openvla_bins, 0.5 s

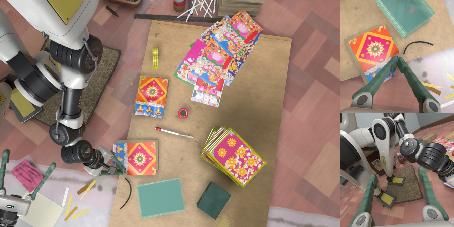R -438 145 823, 26 -93 27, 89 34 32, 124. L -202 227 1061, 41 41 82, -58 81 -11, 1. Camera 1138, 0 -13 -99

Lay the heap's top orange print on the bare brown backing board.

128 128 128 128 128 128 255 132 119 130 128 128 128 4
